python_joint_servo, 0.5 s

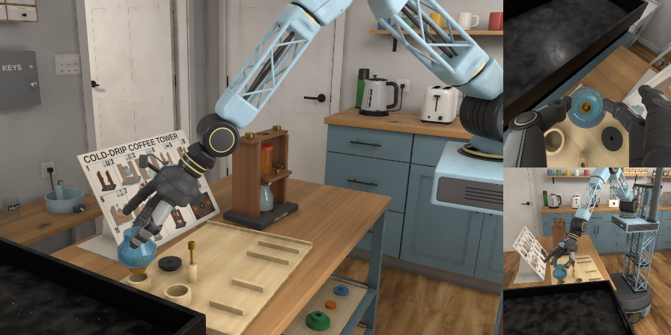R joints -40 47 0 97 -6 -3 96, 738 558 943, 49 41 -77, 64 -77 0, 48, tips 0 -37 175, 30 97 175, 0 35 178, -30 97 175. Torso joints 549. Camera 104 1268 1358, 43 -86 -28, -89 -45 1
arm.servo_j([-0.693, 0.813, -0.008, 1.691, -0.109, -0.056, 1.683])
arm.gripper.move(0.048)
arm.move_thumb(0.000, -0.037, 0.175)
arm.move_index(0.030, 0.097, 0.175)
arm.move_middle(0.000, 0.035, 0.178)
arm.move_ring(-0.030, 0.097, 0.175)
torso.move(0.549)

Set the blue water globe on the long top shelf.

arm.servo_j([-0.606, 0.666, -0.022, 1.825, -0.078, -0.035, 1.668])
arm.gripper.move(0.034)
arm.move_thumb(0.000, -0.017, 0.171)
arm.move_index(0.030, 0.094, 0.176)
arm.move_middle(0.000, 0.005, 0.168)
arm.move_ring(-0.030, 0.095, 0.176)
